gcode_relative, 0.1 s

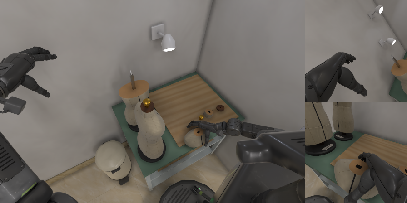R 283 -284 752, 13 49 -86, 98 -17 6, 96, tips 15 -25 116, 21 119 116, 4 119 117, -13 120 114, -28 115 94. L 643 144 1317, 33 -47 -82, -47 67 -57, 96, tips 15 12 123, 21 -106 124, 4 -106 125, -13 -107 122, -28 -104 102. Base. Camera 164 170 1640, 44 -41 -80, -72 -70 -3

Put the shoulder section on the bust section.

T1 G91 G1 X-1.3 Y-0.1 Z-2.4 A-0.3 B-2.7 C0.0 S95.4
